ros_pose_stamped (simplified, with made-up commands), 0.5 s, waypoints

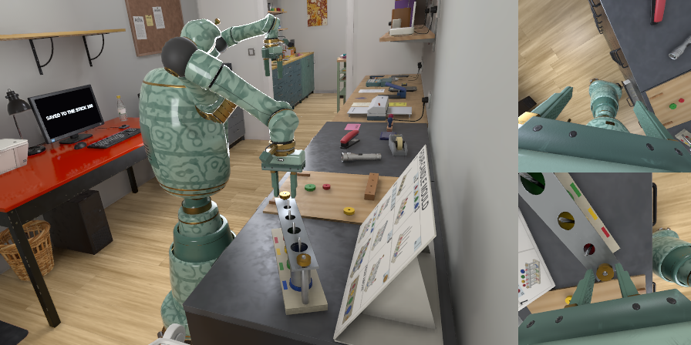R 125 -567 139, -1 -1 -100, -69 72 0, 38. L 474 110 368, 0 0 -100, 0 -100 0, 110. Base. Camera -294 -1334 569, 38 84 -38, 89 -44 -8
right_pose: {position: {x: 0.1247, y: -0.5666, z: 0.1391}, orientation: {x: 0.375, y: -0.927, z: 0.000, w: 0.006}}
right_gripper: {position: 0.0382}
left_pose: {position: {x: 0.4738, y: 0.1104, z: 0.3677}, orientation: {x: -1.000, y: 0.000, z: 0.000, w: 0.000}}
left_gripper: {position: 0.1100}
base: {forward: 0.0000, left: 0.0000, turn_left: 0.000}

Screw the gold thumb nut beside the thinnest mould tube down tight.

right_pose: {position: {x: 0.1242, y: -0.5654, z: 0.1391}, orientation: {x: 0.597, y: -0.802, z: -0.003, w: 0.006}}
left_pose: {position: {x: 0.4739, y: 0.1105, z: 0.3680}, orientation: {x: -1.000, y: 0.000, z: 0.000, w: 0.000}}
base: {forward: -0.0001, left: 0.0000, turn_left: 0.000}
